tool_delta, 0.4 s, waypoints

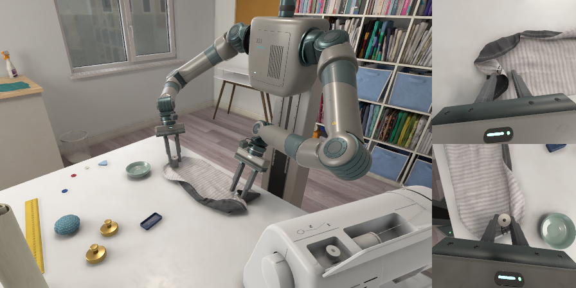R -178 616 992, 16 90 -40, -93 0 -37, 32. L 98 627 783, -34 90 -26, -71 -7 70, 44. Camera 654, 1 47 88, 100 -2 0

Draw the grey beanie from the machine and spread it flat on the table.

R498501501499499501494 L500500500500499500460
